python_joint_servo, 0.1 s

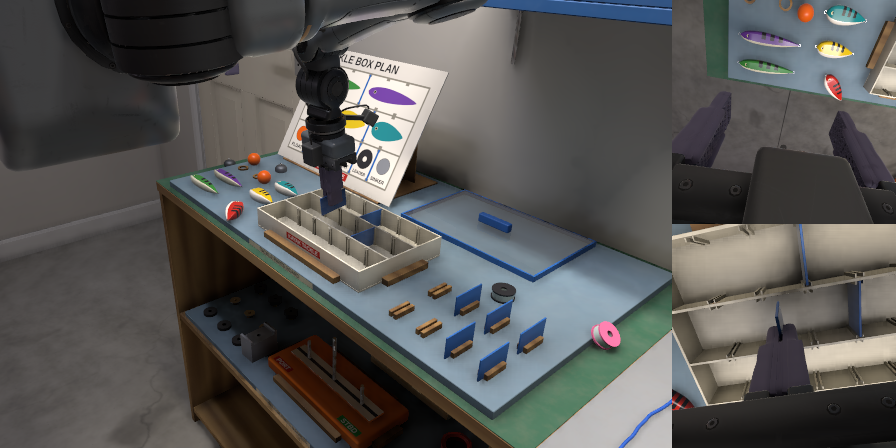R joints 94 1 -111 94 -70 -3 2, 430 42 96, 11 0 -99, 1 -100 0, 1. L joints -22 126 24 124 -68 26 143, 389 367 289, 0 0 -100, 0 -100 0, 94. Torso joints 563. Base. Camera -153 -692 510, 56 70 -45, 78 -62 1
right.servo_j([1.647, 0.018, -1.933, 1.639, -1.215, -0.058, 0.034])
right.gripper.move(0.001)
left.servo_j([-0.389, 2.202, 0.419, 2.157, -1.190, 0.445, 2.500])
left.gripper.move(0.094)
torso.move(0.563)
base.move(0.000, 0.000, 0.000)

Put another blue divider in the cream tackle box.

right.servo_j([1.641, -0.027, -1.929, 1.588, -1.215, -0.055, 0.031])
right.gripper.move(0.000)
left.servo_j([-0.388, 2.200, 0.419, 2.157, -1.189, 0.445, 2.499])
